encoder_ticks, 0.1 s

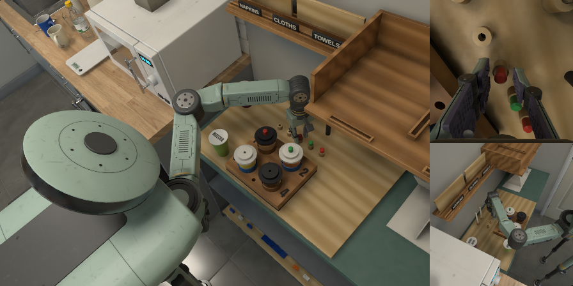R joints -52 101 91 98 79 87 70, 748 26 51, 0 0 -100, 91 -42 0, 30. Torso joints 600. Base. Camera 153 -484 1128, 27 55 -79, 72 -66 -21
1454,3200,3086,3161,2945,3040,2841,30,600,0,0,2048

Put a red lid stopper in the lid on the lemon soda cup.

1454,3200,3086,3160,2945,3040,2841,12,600,0,0,2048
